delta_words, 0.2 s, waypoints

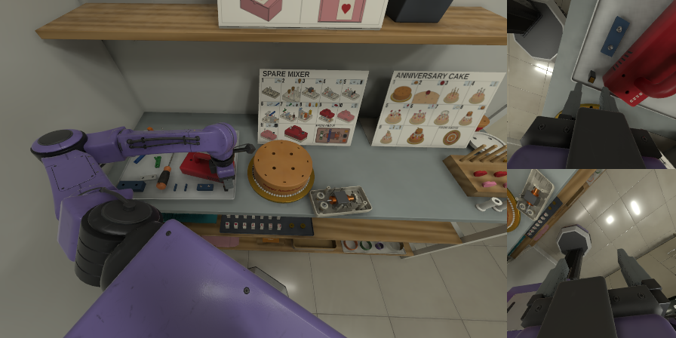R 424 249 13, 0 100 0, 86 0 -52, 94. L -90 556 338, 0 100 0, -22 0 98, 36. Base. Head 31 55. Camera 624, 0 82 57, 100 0 0

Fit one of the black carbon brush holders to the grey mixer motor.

R right 0 L left 1 down 3 near 2 cw 5 close 12 B500500500 E499500
